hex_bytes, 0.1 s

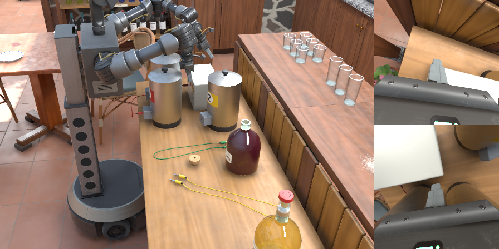R 17 982 1906, 11 99 7, 17 5 -98, 0. L 148 963 2174, 51 86 6, 21 -6 -98, 0. Base. Camera 1180, 0 56 83, 100 0 0

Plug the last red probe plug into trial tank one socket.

800800800800800800FFF82586384980A7F8833FFF800800800
